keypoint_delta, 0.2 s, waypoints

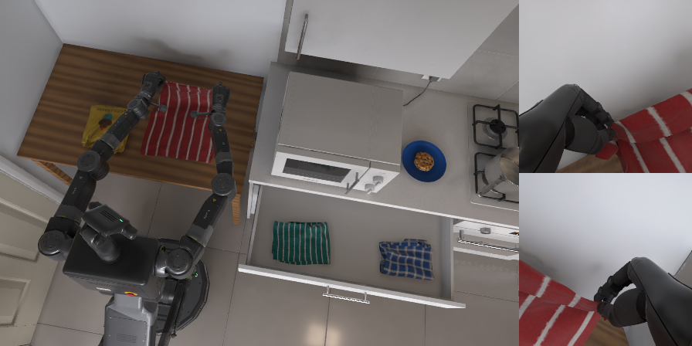R -120 1516 946, -3 74 67, 13 -66 74, 0, tips 12 39 124, 23 49 125, 5 55 126, -10 43 56, -22 42 51. L -376 1515 990, 24 74 63, -11 66 -74, 0, tips 15 -39 124, 21 -53 126, 3 -52 126, -13 -47 122, -28 -49 109. Base. Camera 2441, 5 94 34, 100 -5 0

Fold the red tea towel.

R500520501501500501501500501t508537480i495483491m500481488r500500500l500500500 L501520501499500501499500501t505464480i499522489m502511493r500500500l500500500 B500500500
